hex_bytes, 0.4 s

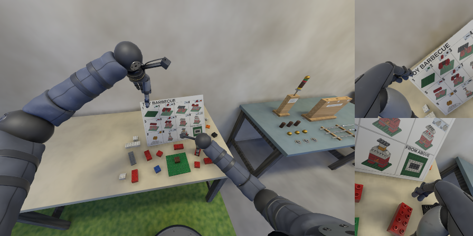R 136 625 433, -1 100 0, 34 0 94, 83, tips 15 -3 125, 24 95 125, 6 96 125, -10 40 65, -22 39 59. L -133 284 461, 0 100 0, 14 0 -99, 96, tips 15 12 123, 21 -106 124, 4 -106 125, -13 -107 122, -28 -104 102. Base. Head -8 41. Camera 680, 0 66 75, 100 0 0

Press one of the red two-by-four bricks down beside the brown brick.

81880D9127E780C7EA3E27FC83B8038007AF8018007B1800800800800800800800800800800800800800000800800800800800800800800800800800800800800800800800800800800
